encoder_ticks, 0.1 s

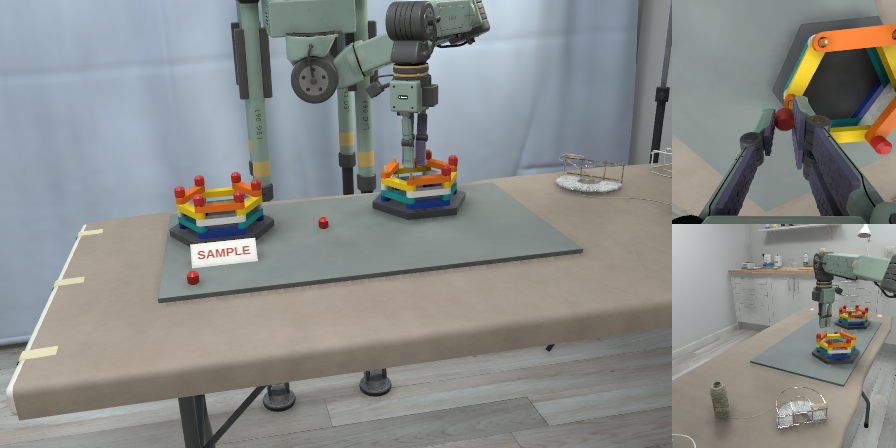R joints -75 109 79 114 69 92 85, 644 109 129, 1 0 -100, -81 59 -1, 16. Torso joints 550. Base. Camera 1828 -242 470, -92 16 -36, 18 98 -4
1196,3285,2950,3340,2834,3090,3018,16,550,0,0,2048

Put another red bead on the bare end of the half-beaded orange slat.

1183,3283,2946,3353,2828,3093,3018,0,550,0,0,2048
